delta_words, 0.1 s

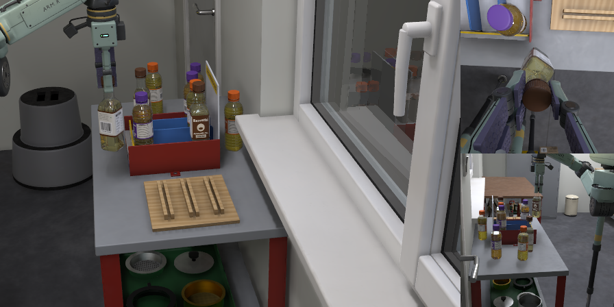R -280 564 1551, 0 100 0, 23 0 -97, 27. Base. Camera 816, 0 43 90, 100 0 0

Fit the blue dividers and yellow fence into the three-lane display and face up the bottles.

R left 5 up 13 away 46 ccw 29 close 9 B500500500
